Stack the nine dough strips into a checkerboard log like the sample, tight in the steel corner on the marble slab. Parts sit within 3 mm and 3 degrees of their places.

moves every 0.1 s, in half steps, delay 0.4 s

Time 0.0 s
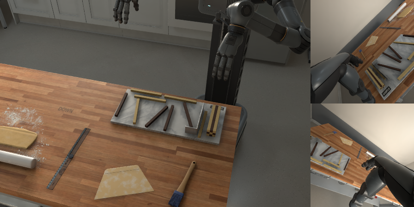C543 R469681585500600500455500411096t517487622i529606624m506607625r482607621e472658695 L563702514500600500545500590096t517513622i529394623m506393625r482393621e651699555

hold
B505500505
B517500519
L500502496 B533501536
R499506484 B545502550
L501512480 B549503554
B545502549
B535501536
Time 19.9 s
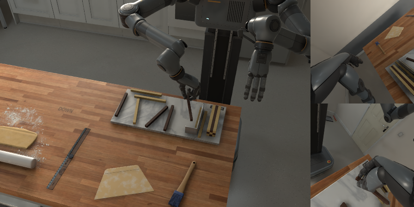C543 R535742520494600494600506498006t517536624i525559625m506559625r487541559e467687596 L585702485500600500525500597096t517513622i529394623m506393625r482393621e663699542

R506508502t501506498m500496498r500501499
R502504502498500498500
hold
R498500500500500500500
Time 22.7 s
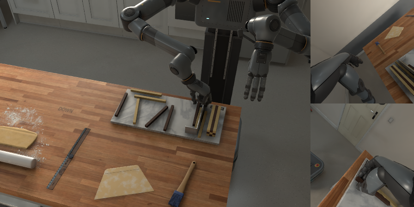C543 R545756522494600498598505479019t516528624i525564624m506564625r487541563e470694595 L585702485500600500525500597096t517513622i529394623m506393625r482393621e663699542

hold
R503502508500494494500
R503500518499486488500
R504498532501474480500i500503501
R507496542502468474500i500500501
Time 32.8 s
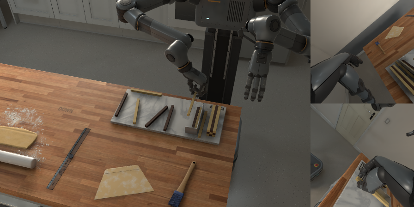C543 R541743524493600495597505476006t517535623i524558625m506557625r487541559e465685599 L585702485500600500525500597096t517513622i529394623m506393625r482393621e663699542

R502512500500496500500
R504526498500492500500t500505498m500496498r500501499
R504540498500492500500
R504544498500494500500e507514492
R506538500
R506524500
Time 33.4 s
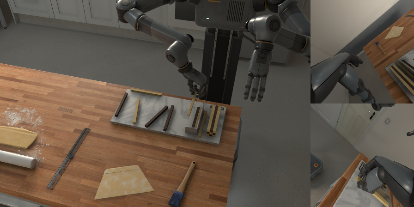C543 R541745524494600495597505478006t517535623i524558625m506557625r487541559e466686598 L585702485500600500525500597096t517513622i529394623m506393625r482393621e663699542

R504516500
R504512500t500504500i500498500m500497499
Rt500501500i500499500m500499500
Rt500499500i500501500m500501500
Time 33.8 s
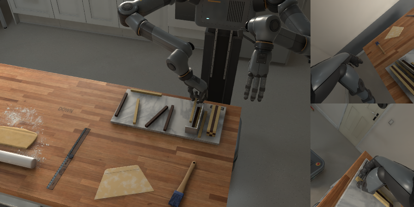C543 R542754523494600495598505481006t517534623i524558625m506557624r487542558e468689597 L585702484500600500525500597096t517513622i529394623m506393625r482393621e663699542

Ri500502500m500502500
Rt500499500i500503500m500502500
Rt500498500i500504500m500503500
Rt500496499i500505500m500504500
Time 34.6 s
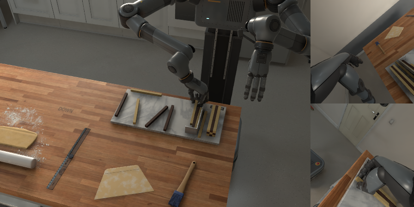C543 R543756523494600495598505481012t517531624i525560624m506560625r487542558e468690597 L585702485500600500525500597096t517513622i529394623m506393625r482393621e663699542

hold
R501500508502492494500i500502500
R501500518501480488500
R504498532503466480500
R507496540506456474500m500502500r500499504
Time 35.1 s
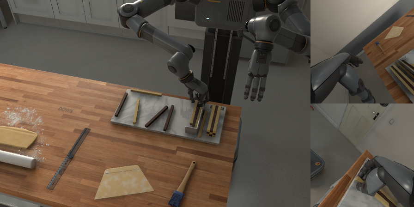C543 R543756523494600495598505481016t517530623i525564625m506562625r487542558e468690597 L585702485500600500525500597096t517513622i529394623m506393625r482393621e663699542

R512496531508458475500t500499501i500499500r500499505
R515498515509464479500r500499505
R516498503505474486500r500499504
R512498497503486492500r500499503
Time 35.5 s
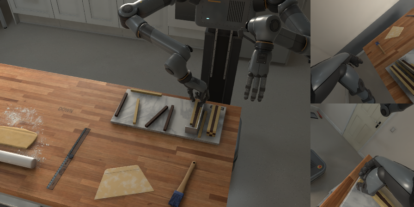C543 R544756529506600497600494500017t517530623i525565625m506562625r487542559e467693599 L585702485500600500525500597096t517513622i529394623m506393625r482393621e663699543

R503500492502494498500
R497500486r500500501
R492500474
R490500463
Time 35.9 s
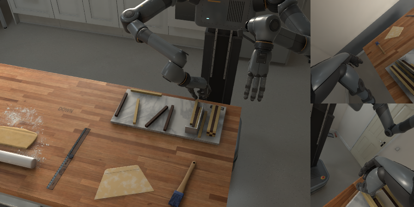C543 R547755532520598504595480523019t517529624i525565625m506564625r487540565e471697595 L585702484500600500525500597096t517513622i529394623m506393625r482393621e663699543

R489500461
R490500463e518494473
R492500470
R495500480
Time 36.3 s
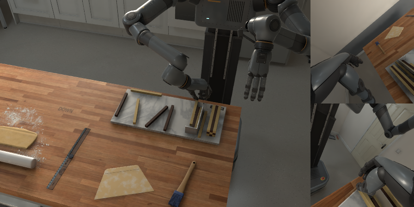C543 R546755528520598505595479524019t517529624i525564625m506564625r487540566e474698591 L585702485500600500525500597096t517513622i529394623m506393625r482393621e663699542

R503500490
R508500495
R506500498t499499500
R502500498t499498500
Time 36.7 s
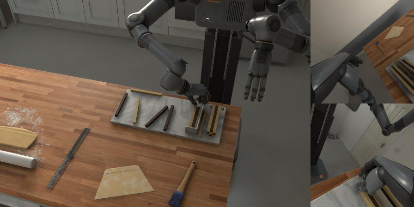C543 R545755520520598505595479524018t517530624i525564625m506564625r487540566e477697587 L585702484500600500525500597096t517513622i529394623m506393625r482393621e663699542

hold
hold
R503492510500500502500
R503482518499500508500t498499500
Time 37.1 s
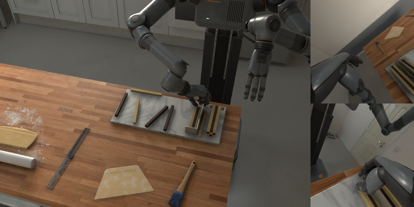C543 R546755519520598505595479524018t517530624i525564625m506564625r487540566e478698586 L585702485500600500525500597096t517513622i529394623m506393625r482393621e663699542

R499462516494500524500t499500500
R491448511490502539500t500501500
R453456513492510533500
R409476518497516518500e453460551
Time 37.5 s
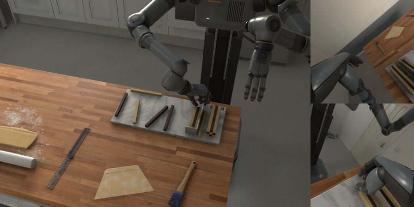C543 R546753521518598504595482524020t516528624i525564625m506564625r487540566e476696587 L585702484500600500525500597096t517513622i529394623m506393625r482393621e663699542

R385492519500518506500e452472563
R381498520500518502500e456476567
R383500520500518500500
R387498519502518500500
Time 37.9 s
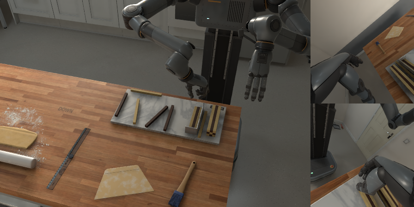C543 R535745524495600499598505518019t516529624i525564625m506564625r487540566e470686592 L586702484500600500525500597096t517513622i529394623m506393625r482393621e663699543

R385500519502520500500
R385500519500520500500
R383500520500520500500e485480547
R383502520500520500500e489482541
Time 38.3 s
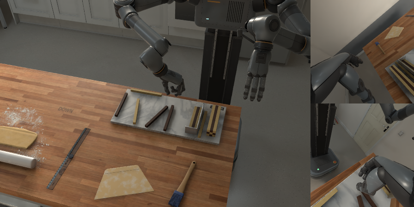C543 R509744528495600500600505504019t516529624i525564625m506564625r487540566e461682607 L585702485500600500525500597096t517513622i529394623m506393625r482393621e663699542

R387500519500518502500e492486533
R393500519502516502500e493490522
R413498514502514500500
R435500510500512500500
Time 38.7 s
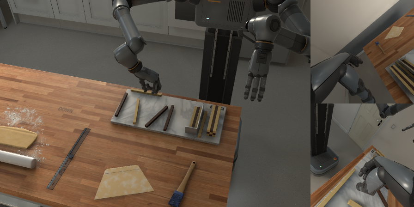C543 R483744532496600500599504488019t516529624i525564625m506564625r487540566e458678618 L585702485500600500525500597096t517513622i529394623m506393625r482393621e663699543

R462500506
R480500505500502502500
R492500501500502502500
R498500500
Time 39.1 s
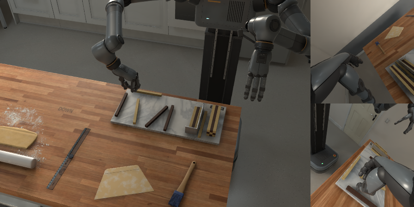C543 R464744536496600501597504478019t516529624i525564625m506564625r487540566e457677621 L585702484500600500525500597096t517513622i529394623m506393625r482393621e663699542

R500500500
hold
hold
hold
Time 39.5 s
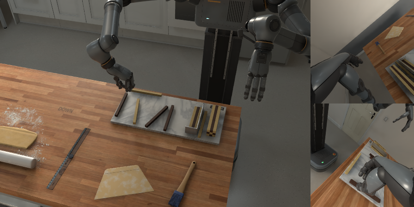C543 R461745536495600501597505476019t516529624i525564625m506564625r487540566e457677622 L585702484500600500525500597096t517513622i529394623m506393625r482393621e663699542

R502508502
R502520502
R502536504
R502544504
R502538502
R500526500
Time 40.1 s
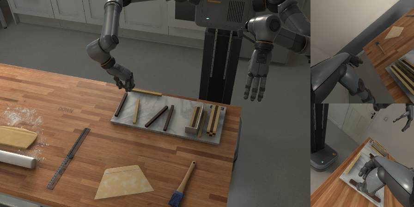C543 R461746537495600501597505476019t516529624i525564625m506564625r487540566e457677622 L585702485500600500525500597096t517513622i529394623m506393625r482393621e663699542

R500518500
R500512502
R500506500
R500502500
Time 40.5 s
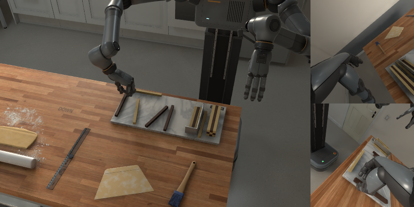C543 R462754537495600501597505476019t516529624i525564625m506564625r487540566e457681621 L585702485500600500525500597096t517513622i529394623m506393625r482393621e663699542

hold
Rt500503500i500498500m500497500
Rt500505500i500496500m500495500
Rt500505500i500495500m500495500
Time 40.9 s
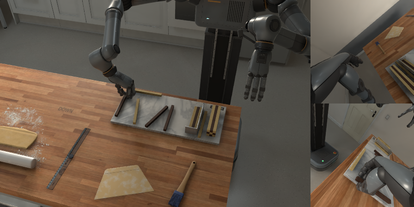C543 R462756537495600501597505476018t516529624i525564625m506564625r487540566e457682621 L585702485500600500525500597096t517513622i529394623m506393625r482393621e663699542

Rt500505500i500495500m500494500
Rt501500500i500495500m500499500
Ri499494500
Rt501504499i500499499m500497499
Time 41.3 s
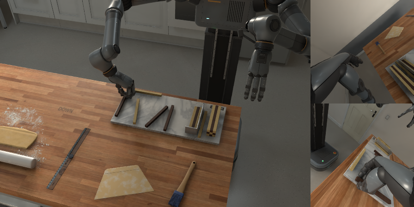C543 R462756537495600501597505476011t516533624i525561625m506560625r487540566e457682621 L585702485500600500525500597096t517513622i529394623m506393625r482393621e663699542

Rt500509497i500498498m500495498r500500498
Rt500509498i500499499r500500497
Ri500498499r500500497
Rt501506499r500500497
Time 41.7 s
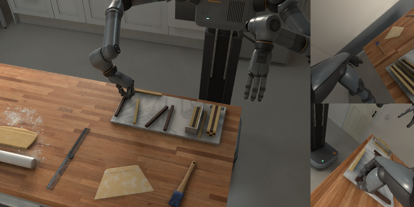C543 R462756537495600501597505476009t517533624i524558625m506559625r487540566e457682621 L585702485500600500525500597096t517513622i529394623m506393625r482393621e663699542

Ri500497499r500500497
Rr500500497
R500500500
R500488500
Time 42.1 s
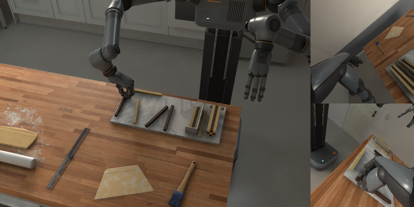C543 R462756537495600501597505476007t516535624i525559624m506558625r487540563e457682621 L585702485500600500525500597096t517513622i529394623m506393625r482393621e663699542

R500474500r500501499
R504448500494500500500e495468516
R516432499490500503500
R558442492490500503500
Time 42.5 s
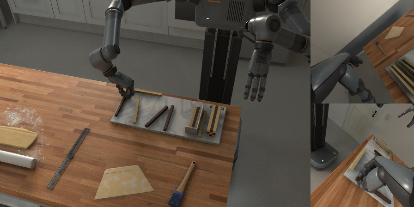C543 R462755537495600501597505476007t517535624i525559624m506558625r487540560e457681621 L585702484500600500525500597096t517513622i529394623m506393625r482393621e663699542

R597464486
R617484480498500500500
R619494476
R621496476e504508470
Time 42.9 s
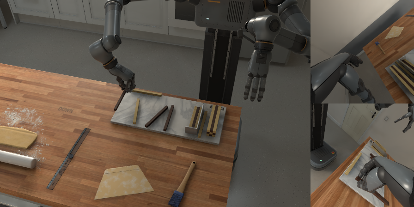C543 R467743536493600495597505476007t517535624i525559624m506558625r487541559e456674625 L585702485500600500525500597096t517513622i529394623m506393625r482393621e663699542

R621496478e506508462
R621496480e507510457
R619496480e511514453
R619496478
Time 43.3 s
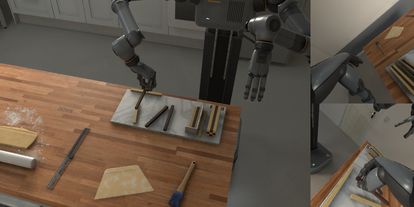C543 R493741531493600495597506476007t517535624i525559624m506558625r487541559e457675622 L585702484500600500525500597096t517513622i529394623m506393625r482393621e663699542

R619498478
R617498480
R609500481e530516438
R587508486t499506498r500501499e529514448
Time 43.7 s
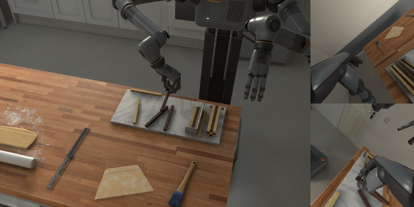C543 R519740527493600495597506476007t517535624i525559624m506558625r487541559e460678611 L585702485500600500525500597096t517513622i529394623m506393625r482393621e663699542

R561512490e522514465
R536514494e515514479
R516512497e507506490
R506506500e502504498
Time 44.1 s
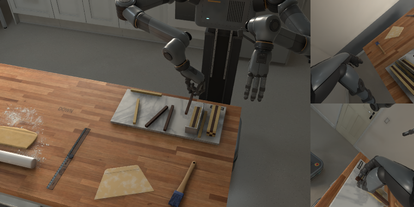C543 R542741522493600495597506476006t516535624i525559624m506558625r487541559e466682597 L585702484500600500525500597096t517513622i529394623m506393625r482393621e663699542

R502502500e500502500
hold
hold
hold
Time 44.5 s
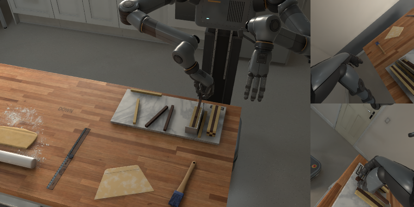C543 R547743521493600495597506476006t516535623i525558624m506558625r487542558e469684594 L585702484500600500525500597096t517513622i529394623m506393625r482393621e663699542

R498510498
R498522498502498500500
R500530498
R502534500502498500500
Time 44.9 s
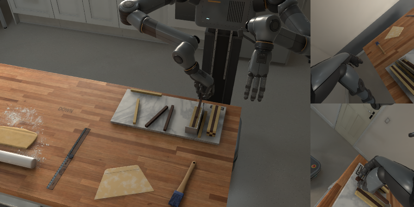C543 R547744521493600495597505476006t516535623i525558624m506558625r487542558e469684594 L585702484500600500525500597096t517513622i529394623m506393625r482393621e663699542

R504530500
R506520500
R504512500
R502508500t501504499i500499500m500497499
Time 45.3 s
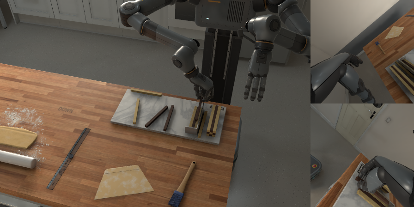C543 R547750521493600496597506477006t516535623i525558624m506558625r487542558e470687593 L585702484500600500525500597096t517513622i529394623m506393625r482393621e663699542

R502504500t500501500m500499500
Rt500499500i500501500m500501500
R500500500t500499500
Rt500498500i500502500m500502500
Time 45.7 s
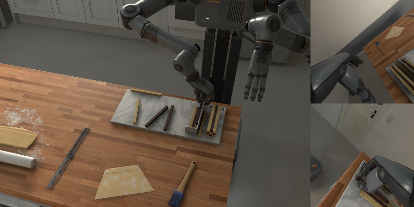C543 R548753521493600496597506477007t516535623i525559624m506558625r487542558e470689592 L585702485500600500525500597096t517513622i529394623m506393625r482393621e663699542

Rt500498500i500503500m500503500
Rt500496500i500505500m500505500r500500501
Ri500503500r500499504
Rr500498506
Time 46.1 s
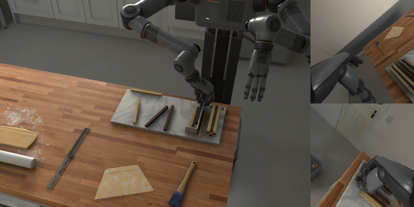C543 R548753521493600496597506477010t516533624i525560625m506559625r487542558e471689592 L585702485500600500525500597096t517513622i529394623m506393625r482393621e663699542

Rt501499500r500499505
Rr500500504
hold
Rr500500502
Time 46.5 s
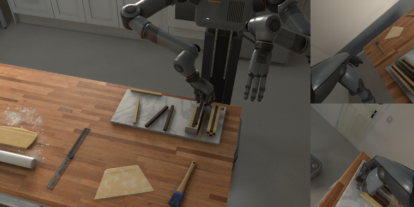C543 R548753521493600496597506477018t516530624i525564625m506564625r487541562e471689592 L585702485500600500525500597096t517513622i529394623m506393625r482393621e663699542

hold
Ri500501500
R500500502500498498500
R501500510500492494500
R501500518499486488500
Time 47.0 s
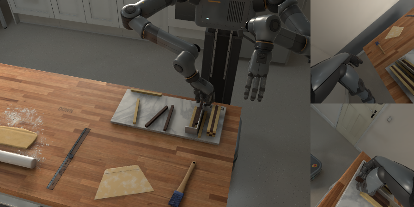C543 R548753521493600496597506477018t517529624i525564625m506564625r487541567e471689592 L585702485500600500525500597096t517513622i529394623m506393625r482393621e663699542

R504500532503474480500
R507502542504466474500
R512500529504468474500
R517498513505474480500
R518498503503482486500
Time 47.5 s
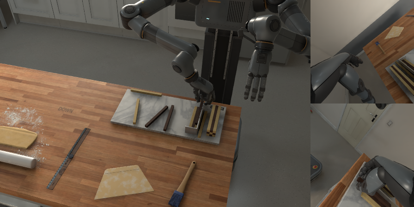C543 R549753524500600496599499485019t517529624i525565625m506564625r487541567e469691595 L585702484500600500525500597096t517513622i529394623m506393625r482393621e663699542

R514500497503488492500
R505500492
R499498484
R492498476
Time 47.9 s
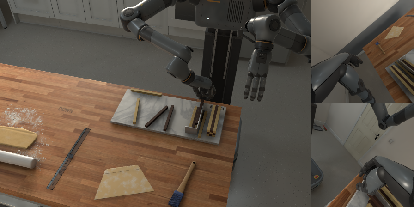C543 R552753529518598501598482507019t517529624i525565625m506564625r487541567e471696595 L585702485500600500525500597096t517513622i529394623m506393625r482393621e663699542

R490500467e513496481
R490500463
R490500465
R492500474
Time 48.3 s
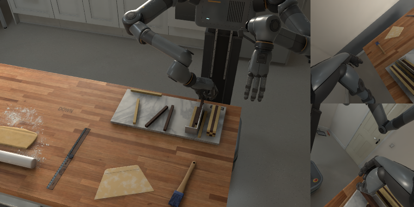C543 R553753527520598503597479510019t517529624i525565625m506564625r487541567e473697592 L585702485500600500525500597096t517513622i529394623m506393625r482393621e663699542

R497500482
R501498490
R506498496
R504500498
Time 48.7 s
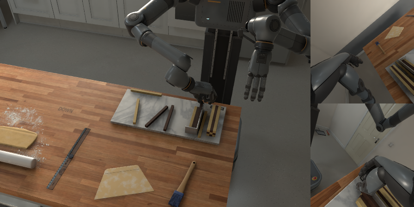C543 R551753519521598503597479510019t517529624i525565625m506564625r487541567e476697588 L585702484500600500525500597096t517513622i529394623m506393625r482393621e663699542

hold
hold
R503494510498500502500t499499500
R503484518499500508500
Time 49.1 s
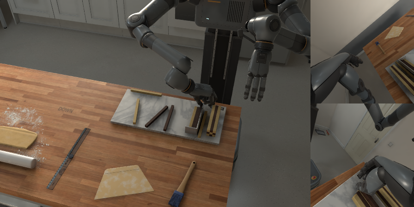C543 R552753517521598503597479510019t518529624i525565625m506564625r487541567e477697587 L585702485500600500525500597096t517513622i529394623m506393625r482393621e663699542

R495466514498500526500t499500500
R481454509497502542500
R442464508496504534500e479444509
R402484508499506516500e462464538
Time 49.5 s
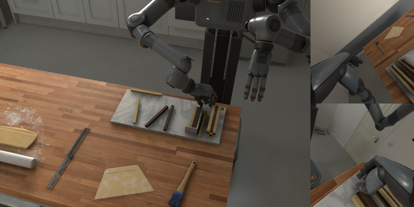C543 R552752519519598502598481510019t517529624i525565625m506564625r487541567e476696588 L585702484500600500525500597096t517513622i529394623m506393625r482393621e663699542

R380496510500508504500e457478553
R376500510500508500500
R378500510500508500500
R384500509500508502500
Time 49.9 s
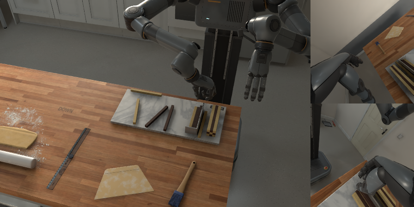C543 R542745520496600500600504508019t516529624i525565625m506564625r487541567e471685590 L586702484500600500525500597096t517513622i529394623m506393625r482393621e663699543

R384500507502508502500
R382500510502508500500e484484531
R382500510500508500500
R388500507500508502500
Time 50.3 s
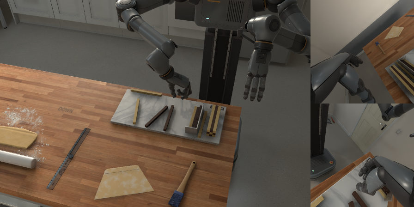C543 R515744523495600500600505502019t516529624i525565625m506564625r487541567e464683602 L585702485500600500525500597096t517513622i529394623m506393625r482393621e663699542

R408500508500506502500
R434498506500504500500
R462500502
R480502501
